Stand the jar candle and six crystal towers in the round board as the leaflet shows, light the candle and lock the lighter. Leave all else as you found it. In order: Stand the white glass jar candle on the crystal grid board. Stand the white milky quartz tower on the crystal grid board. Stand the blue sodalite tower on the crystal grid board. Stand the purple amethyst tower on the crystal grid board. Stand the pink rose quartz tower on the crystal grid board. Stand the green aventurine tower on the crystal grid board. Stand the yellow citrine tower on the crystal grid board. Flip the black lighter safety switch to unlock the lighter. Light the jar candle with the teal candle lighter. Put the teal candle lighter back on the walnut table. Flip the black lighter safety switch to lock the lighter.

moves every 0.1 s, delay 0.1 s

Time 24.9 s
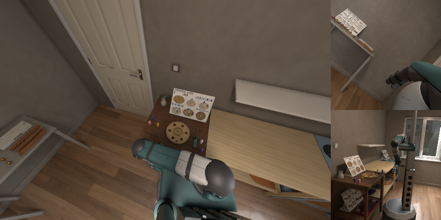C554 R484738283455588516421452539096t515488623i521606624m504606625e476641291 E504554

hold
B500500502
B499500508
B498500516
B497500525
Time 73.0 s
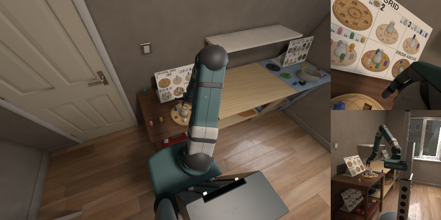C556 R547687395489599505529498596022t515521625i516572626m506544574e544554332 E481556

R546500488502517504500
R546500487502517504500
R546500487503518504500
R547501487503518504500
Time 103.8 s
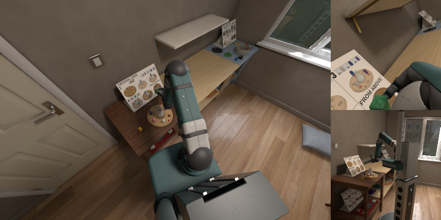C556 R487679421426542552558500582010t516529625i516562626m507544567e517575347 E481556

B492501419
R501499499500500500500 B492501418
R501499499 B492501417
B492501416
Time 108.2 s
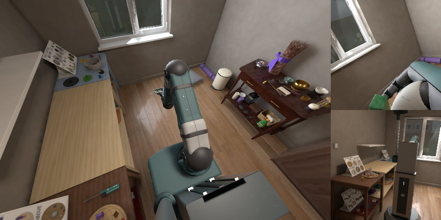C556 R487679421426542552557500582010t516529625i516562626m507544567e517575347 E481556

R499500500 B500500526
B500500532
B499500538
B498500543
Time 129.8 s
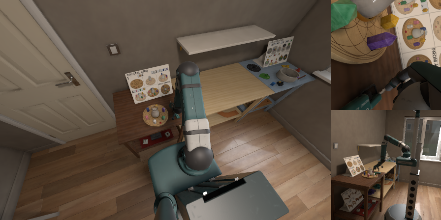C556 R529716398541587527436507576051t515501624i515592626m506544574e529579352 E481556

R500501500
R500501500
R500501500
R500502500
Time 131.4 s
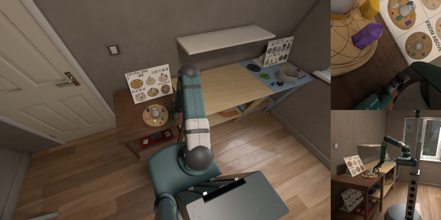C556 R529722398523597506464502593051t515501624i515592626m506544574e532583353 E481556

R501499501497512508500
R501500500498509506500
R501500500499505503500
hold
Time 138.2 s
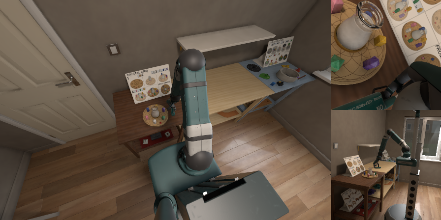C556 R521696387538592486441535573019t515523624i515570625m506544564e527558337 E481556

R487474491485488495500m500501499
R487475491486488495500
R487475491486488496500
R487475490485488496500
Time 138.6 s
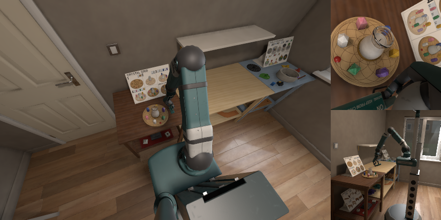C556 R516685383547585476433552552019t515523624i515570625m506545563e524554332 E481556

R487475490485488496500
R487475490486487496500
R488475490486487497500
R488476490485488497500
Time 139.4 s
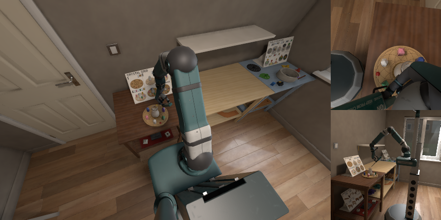C556 R506662373566566466429570499019t515524624i515570625m506545563e516554329 E481556

R491481492488491498500
R492485494490492498500
R495489496493495499500
hold
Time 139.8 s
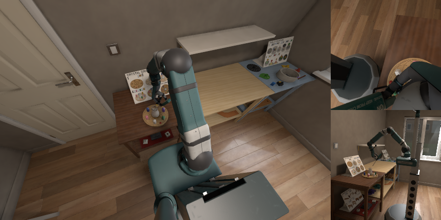C556 R503655370572559465432571480019t515524624i515570625m506545563e513555330 E481556

hold
hold
hold
R498504501t500512498i501487497
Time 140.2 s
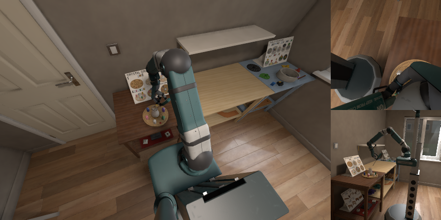C556 R503655370572559464432571480019t515524624i515570625m506545563e513555330 E481556

R496508503500499500500t501521495i502479494m500500501
R496509504t502526492i504474491
R496509504
R496508503500499500500t503526492i504474491m500500499
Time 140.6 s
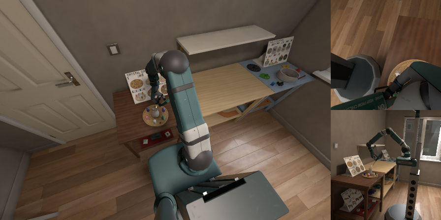C556 R501659372573559465432571479014t514527624i516567625m506545564e512558332 E481556

R496508503
R497506503
R498505502
hold
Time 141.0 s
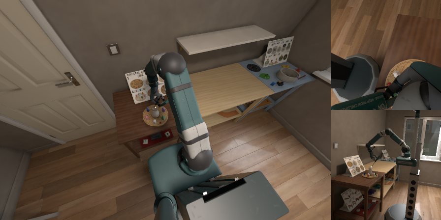C556 R499662373573559465433571478014t514527624i515567625m506545563e510560334 E481556

hold
hold
R499504502t503521493i504479493
R498508503t503518495i503482495
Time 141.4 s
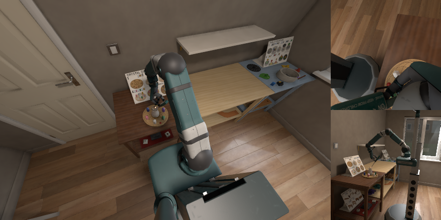C556 R499662373573559466433571478014t514527624i515567625m506545563e510561335 E481556

R497510503t503515496i503484496
R497509503500499500500t502514496i502485496
R496508503t502513497i502486496
R496508503500499500500t502512497
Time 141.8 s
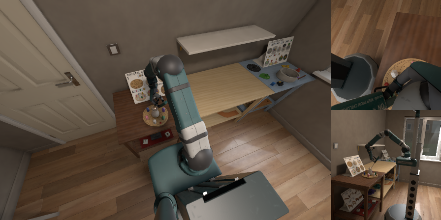C556 R498667375573559466433571478015t515526624i515568625m506545563e509564337 E481556

Rt502512497i502487496
Ri501488497
Rt501512497
R500500500
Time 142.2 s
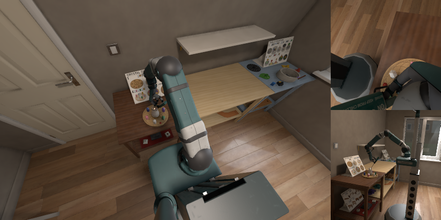C556 R497668375573559466433571477016t515526624i515568625m506545563e508565337 E481556

Rt502511497i502488497
hold
hold
hold
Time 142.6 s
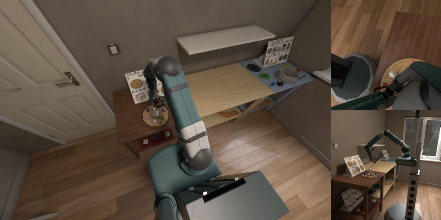C556 R497668375573559467433571477016t515525624i516568625m506545563e508565337 E481556

hold
hold
hold
hold
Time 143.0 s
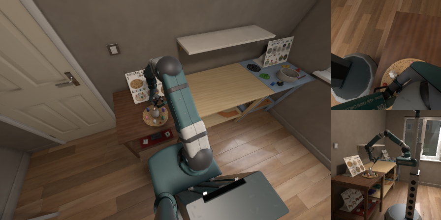C556 R497668375573559466433571477016t515525624i516568625m506545563e508565337 E481556

hold
hold
hold
hold
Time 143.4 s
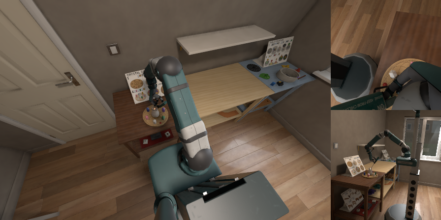C556 R497668375573559466433571477016t515525624i516568625m506545563e508565337 E481556

hold
hold
hold
hold
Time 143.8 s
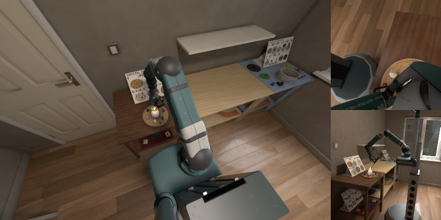C556 R497668375573559466433571477016t515525624i516568625m506545563e508565337 E481556

hold
hold
R501498499t502509498i501491498
R502496498t501507499i500492499
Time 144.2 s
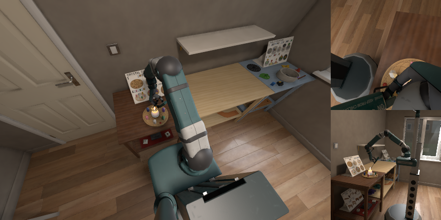C556 R497668375573559466433571477016t515525624i516568625m506545563e508565337 E481556

R503494498500501500500t501506499i500494499
R504493498t501506499m500500501
R505492497t501506499i501494498
R505491497t501505499m500499502
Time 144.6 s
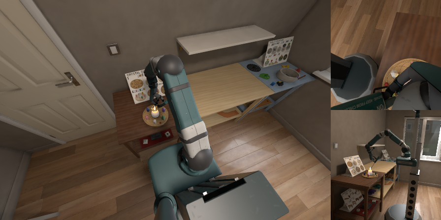C556 R499665374573559466433571478018t515524624i515570625m506545563e510563336 E481556

R505489497500501500500i501494499m500499502
R505489496m500499502
R505490496500501500500t500505499i501494499m500500502
R505491497500501500500
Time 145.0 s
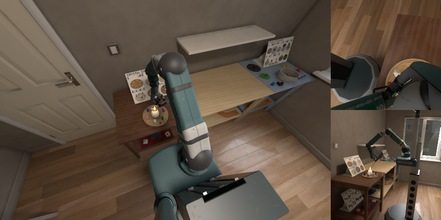C556 R501660372573559465432571479019t515523624i515570625m506544566e512559333 E481556

R503494498
hold
hold
Ri501495499m500500501
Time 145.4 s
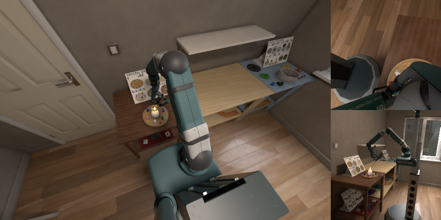C556 R502659372572559465432571479019t515523624i515570625m506544566e512558332 E481556

R501500501500501500500t500507499i501493499
R504499503504504500500t500509499i501491499m500500499
R507499506508507501500i501491498m500500498
R510498508512509502500i501490498m500500497
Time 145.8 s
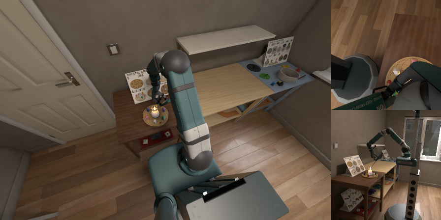C556 R503659373570562464431571487018t515524625i515570626m506544566e514556331 E481556

R512498509514511502500t501508498
R512499509514512502500i501491498m500501498
R512499509514512503500
R512498509514512503500
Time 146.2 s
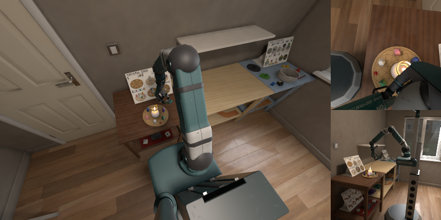C556 R508659377561571466428568514019t515524624i515569625m506545563e520550326 E481556

R512498509514512503500
R512499509514512503500
R512499509513512503500
R512498509513512504500
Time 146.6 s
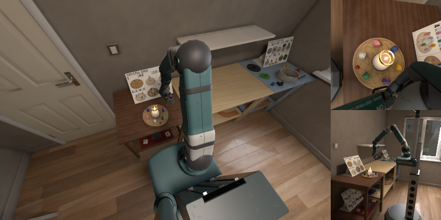C556 R513659382552581471431559541019t515523624i515569625m506545563e525545320 E481556

R512498509514512504500
R512499509514512504500
R512500509514512504500
R513507509514511504500
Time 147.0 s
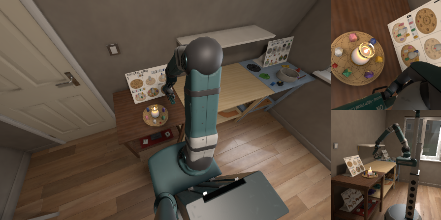C556 R518659386542589480437544564019t515523624i515569625m506545563e529541315 E481556

R513516508513511504500
R511532507512510504500
R509546507511508504500
R509553506510507503500
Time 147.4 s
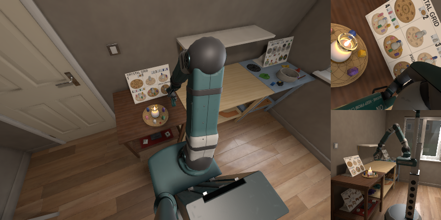C556 R522672390534594491446527580019t515523624i515569625m506545563e530544320 E481556

R509554505509507503500
R508554505509507504500
R508555505510507504500
R508554505510506504500
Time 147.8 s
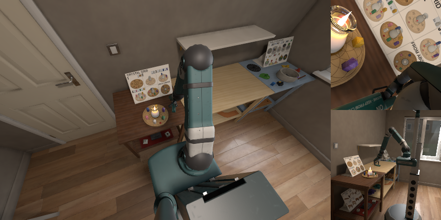C556 R526695393528596500454513588019t515523624i515569625m506545563e530558337 E481556

R508553505509506503500
R506549504507505503500
R504543502506504502500
R502534501
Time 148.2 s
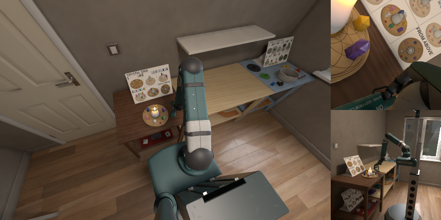C556 R528716395524597509461501592019t515523624i515569625m506545563e531577350 E481556

R501525500
R500513499
R500504499t501508499i501493499
Rt501505499i501495499m500499501
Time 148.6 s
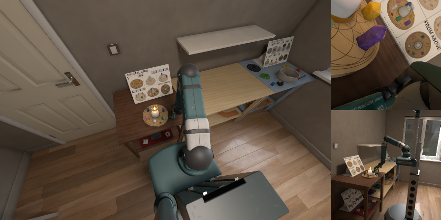C556 R528723395524597510461500592019t515523624i515569625m506545563e531583353 E481556

Rm500499503
R500500500500500500500t500504499i500496499m500499502
Rt500502500i500499500m500501500
R500499500t500499500i500501500m500501498
